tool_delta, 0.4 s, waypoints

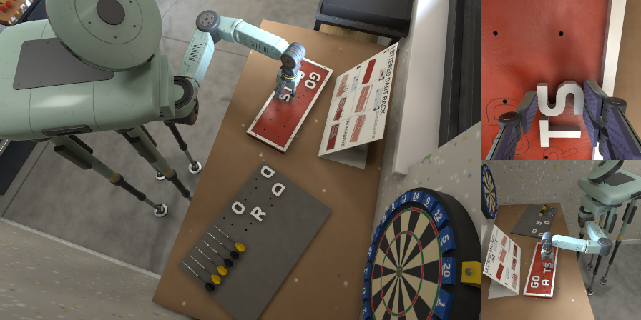R 168 1051 724, 0 100 0, -86 0 51, 49. Base. Camera 1096, -3 93 37, 100 3 0

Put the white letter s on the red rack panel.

R500500505500500500515 B500500500
